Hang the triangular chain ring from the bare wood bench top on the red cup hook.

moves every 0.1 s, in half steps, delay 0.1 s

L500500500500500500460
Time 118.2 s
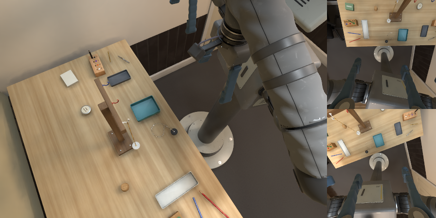C565 R517619384500600500466500594124e514587461 L536623326500600500466500594124e572592259

L497516501500502500460
L494540503500506500460
L487578507500512500500
L482614508500520500460
L478640511500524500469
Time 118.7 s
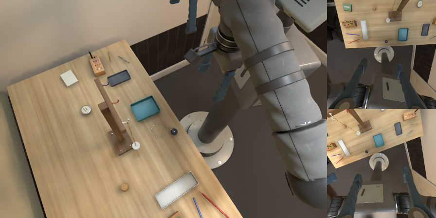C565 R517619384500600500466500594124e514587461 L535630327500600500470500595084e569595258

L477652513500526500500
L477656513502526501500
L476656514502526501500
L479656514503526499500
L476656514500526500500
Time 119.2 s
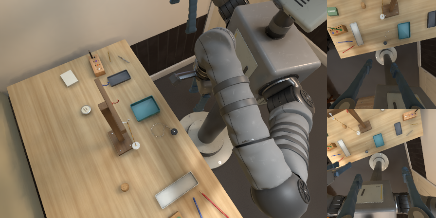C565 R517619384500600500466500594124e514587461 L530662330500600500488500599058e559611253

L479656514500526500500
L477656513502526501500
L477656513502526501500
L476658514502526501500
L479656514502526501500
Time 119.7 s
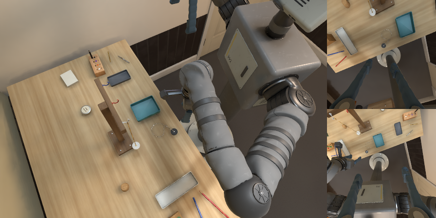C565 R517619384500600500466500594124e514587461 L525694332501600500506500600058e550627252

L477656513501526503500
L478656511501524503500
L481658510499522502500
L485658507499520502500
L491660504501518503500e484594516
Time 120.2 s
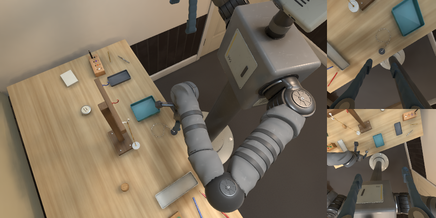C565 R517619384500600500466500594124e514587461 L521727335501600500523500597058e542644255

L495640502501516503500e492586511
L495612502501512503500
L496572500
hold
L498514499
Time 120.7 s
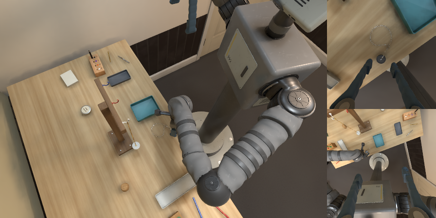C565 R517619384500600500466500594124e514587461 L520751336500600500532500595058e540660258

hold
L498500499500500500500
hold
hold
L500514500
L500530500
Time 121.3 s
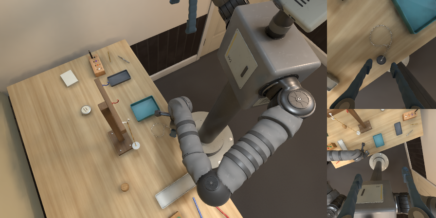C565 R517619384500600500466500594124e514587461 L520752335500600500532500595058e540661258

L500548500
L498554499
L500550500
L500538500
L500524500
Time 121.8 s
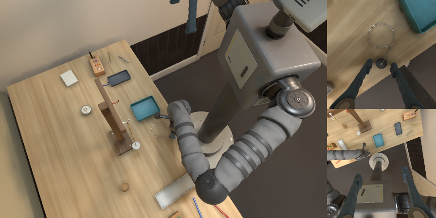C565 R517619384500600500466500594124e514587461 L520760335500600500532500595058e540666260

hold
hold
L500500500
hold
hold
L500500500500500500473
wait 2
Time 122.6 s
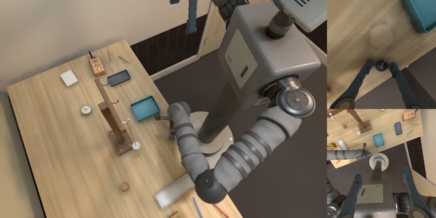C565 R517619384500600500466500594124e514587461 L520763335500600500532500595058e540668260

hold
hold
hold
L500500500500500500494
hold
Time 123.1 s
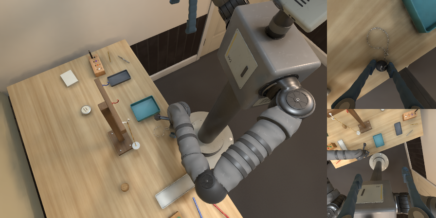C565 R517619384500600500466500594124e514587461 L520763335500600500532500595035e540668260

hold
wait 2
L496478503501498503500
L491452504503496504500
L480410507505492507500
L472380510506488510500
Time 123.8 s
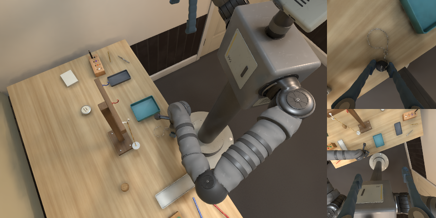C565 R517619384500600500466500594124e514587461 L519760336499600501531500595035e540666259

L467358514506486510500e507430483
L466350513506484510500
L465348515508484511500
L465348515508484511500
L467348514509486512500
